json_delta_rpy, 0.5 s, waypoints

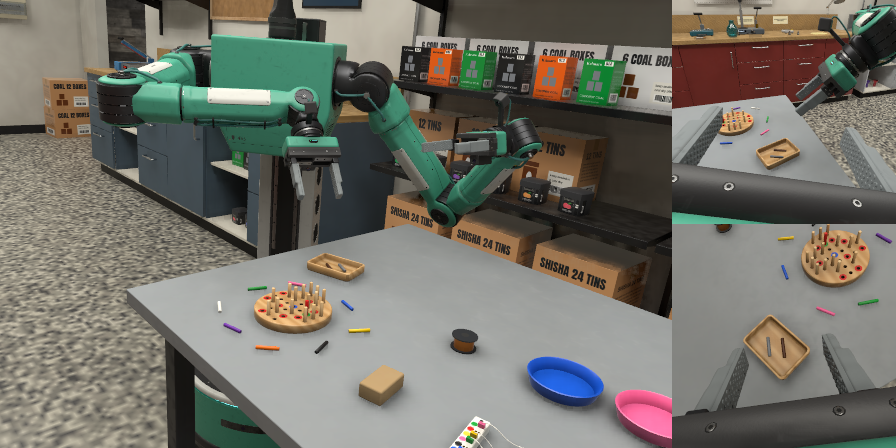R 485 218 150, 60 36 -71, 51 -86 0, 70. L 373 451 246, 57 -81 -8, -81 -56 -17, 110. Camera 1543 432 435, -94 -16 -31, -19 98 7

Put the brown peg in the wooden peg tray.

{"right": {"position": {"x": -4.4, "y": -5.3, "z": 9.1}, "rotation": {"roll": 1.0, "pitch": -1.9, "yaw": 0.0}}, "left": {"position": {"x": 0.3, "y": 0.1, "z": -0.2}, "rotation": {"roll": 0.1, "pitch": 0.0, "yaw": 0.0}}}
